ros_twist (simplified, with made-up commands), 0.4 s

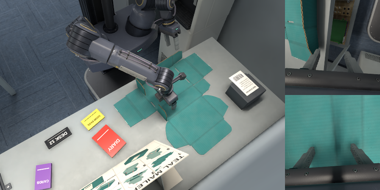R 543 -49 781, 0 21 -98, 100 1 0, 88. L 322 166 805, 42 0 -91, -91 -1 -42, 60. Base. Camera 857 -425 1689, -39 29 -88, 59 81 1

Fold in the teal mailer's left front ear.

right_twist: {linear: {x: 0.001, y: 0.000, z: -0.026}, angular: {x: 0.00, y: -0.01, z: 0.01}}
right_gripper: {position: 0.088}
left_twist: {linear: {x: 0.006, y: -0.002, z: -0.023}, angular: {x: 0.00, y: -0.01, z: 0.00}}
left_gripper: {position: 0.060}
cmd_vel: {linear: {x: 0.000, y: 0.000}, angular: {z: 0.000}}
